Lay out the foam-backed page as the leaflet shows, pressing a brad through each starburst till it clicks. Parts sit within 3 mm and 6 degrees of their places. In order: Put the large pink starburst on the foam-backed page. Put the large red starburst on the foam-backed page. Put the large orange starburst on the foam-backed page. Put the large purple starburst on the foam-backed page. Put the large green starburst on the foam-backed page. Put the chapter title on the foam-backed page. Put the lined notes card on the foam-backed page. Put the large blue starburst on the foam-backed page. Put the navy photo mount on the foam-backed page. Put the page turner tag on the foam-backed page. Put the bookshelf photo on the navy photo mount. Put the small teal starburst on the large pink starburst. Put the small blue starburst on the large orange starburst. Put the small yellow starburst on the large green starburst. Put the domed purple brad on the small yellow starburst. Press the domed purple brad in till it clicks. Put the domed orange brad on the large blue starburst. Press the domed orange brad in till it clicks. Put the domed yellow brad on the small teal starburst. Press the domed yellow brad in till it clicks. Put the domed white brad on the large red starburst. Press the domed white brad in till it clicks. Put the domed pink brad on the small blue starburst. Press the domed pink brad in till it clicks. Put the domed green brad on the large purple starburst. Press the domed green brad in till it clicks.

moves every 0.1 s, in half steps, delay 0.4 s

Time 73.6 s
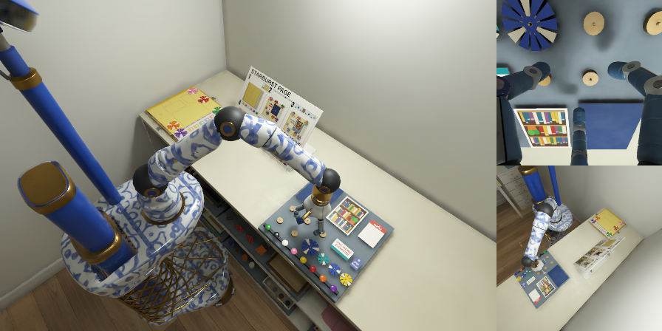C552 R555726365500600500477500597076t500454646i540523646m461523646e484633391

B499455500
B499455500
B499459500
B499469500
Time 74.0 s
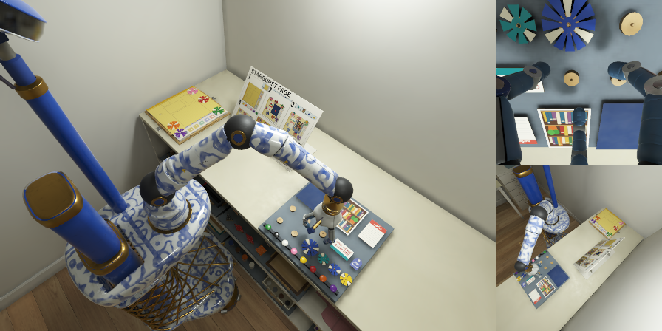C552 R563726355500600500477500597076t500454646i540523646m461523646e492633383

B500480501
hold
hold
hold
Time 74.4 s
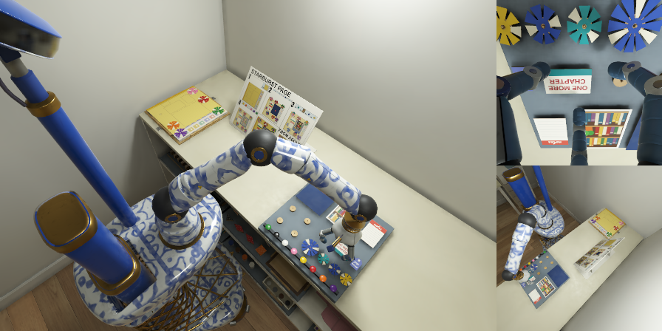C552 R576727342499600500477500597076t500454646i540523646m461523646e504633369

hold
hold
hold
R500516500
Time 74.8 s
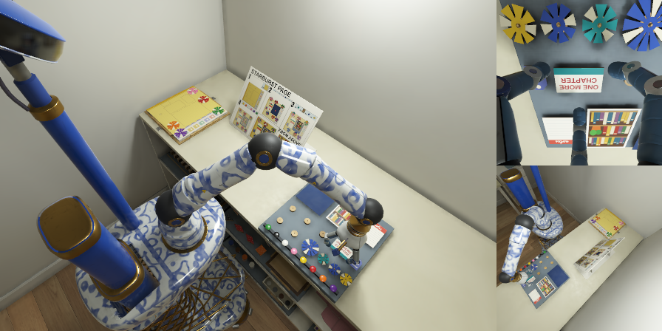C552 R578726340500600500477500597076t500454646i540523646m461523646e508633366

R500530500
R500534500501500498500
R500524500
R498512499
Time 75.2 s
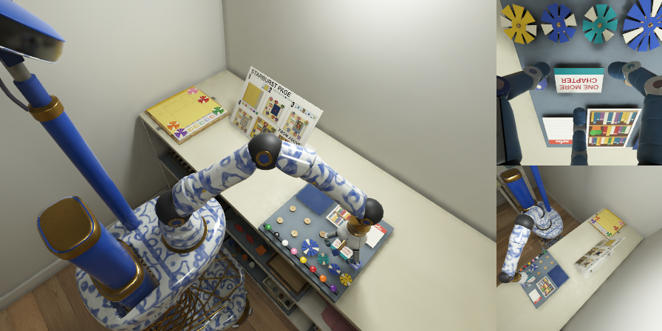C552 R578727340500600500477500597076t500454646i540523646m461523646e508633366

R500504500
hold
Rt500503500i498499500m502499500
Rt500508500i493496500m507496500
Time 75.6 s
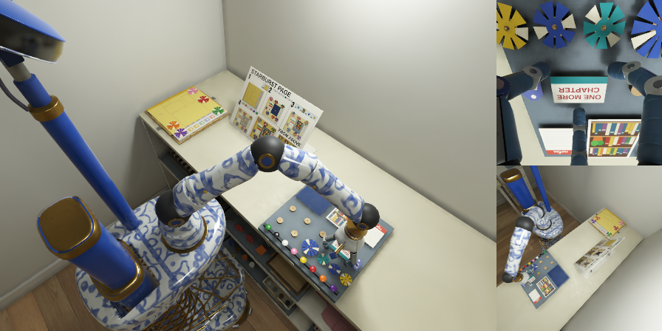C552 R578733340500600500477500597076t500454646i540523646m461523646e509635366

Rt500512500i490494500m510494500
Rt500511500i490494500m510494500
Rt500511500i490494500m510494500
Rm504498500
Rt500500499i497499499m504498499
